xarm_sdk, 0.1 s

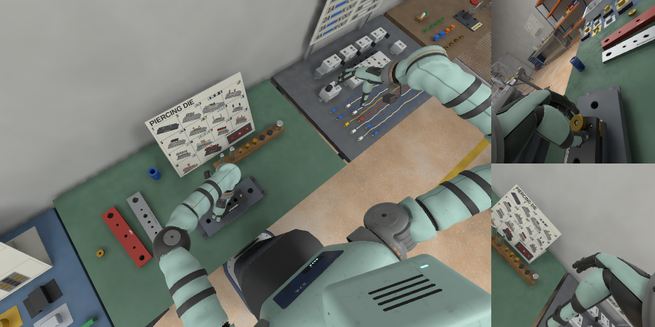R 377 -442 1303, 0 0 -100, 100 0 0, 81, tips 13 -10 103, 20 89 104, 5 90 105. L 380 53 932, 0 1 -100, 67 -75 0, 30, tips 13 -18 104, 20 -61 105, 5 -61 105. Base. Camera 243 118 1844, 24 -28 -93, -61 -79 8
right.set_servo_cartesian([377.0, -442.0, 1302.6, -180.0, -0.1, 90.0])
right.set_gripper_position(850)
right.move_thumb(12.6, -10.4, 103.3)
right.move_index(19.9, 88.9, 104.3)
right.move_middle(5.3, 89.6, 105.3)
left.set_servo_cartesian([380.2, 53.0, 932.4, -179.7, -0.4, 41.8])
left.set_gripper_position(317)
left.move_thumb(12.9, -18.0, 104.5)
left.move_index(19.9, -60.6, 104.8)
left.move_middle(4.7, -60.7, 104.9)
base.move(0.0, 0.0, 0.0)

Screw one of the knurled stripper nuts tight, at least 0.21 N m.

right.set_servo_cartesian([376.5, -441.0, 1303.2, -180.0, 0.0, 90.0])
right.move_thumb(12.6, -10.3, 103.3)
right.move_index(20.0, 88.9, 104.3)
right.move_middle(5.4, 89.6, 105.3)
left.set_servo_cartesian([380.0, 54.2, 933.1, -180.2, -0.4, 67.1])
left.set_gripper_position(337)
left.move_thumb(12.9, -17.6, 104.5)
left.move_index(19.9, -60.7, 104.8)
left.move_middle(5.7, -61.5, 104.9)
base.move(0.0, -0.1, 0.0)
